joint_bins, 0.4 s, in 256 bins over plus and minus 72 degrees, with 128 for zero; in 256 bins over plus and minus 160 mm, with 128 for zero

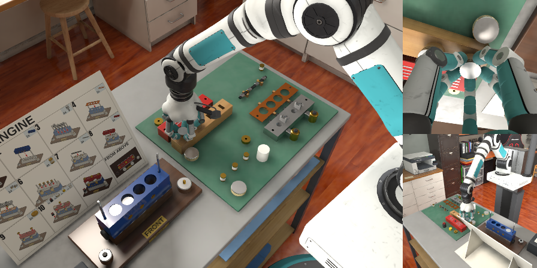R joints -16 43 94 0 43 -44, 614 156 76, 0 0 -100, 50 86 0, 25, tips 0 -20 147, 20 -6 147, 12 17 147, -12 17 146, -19 -6 147. Torso joints 757. Base. Camera 43 588 951, 47 -41 -78, -65 -76 1

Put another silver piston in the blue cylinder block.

127 116 128 128 140 129 17 128 128 128 128 128 128 128 128 128 128 128 128 128 128 128 128 128 128 128
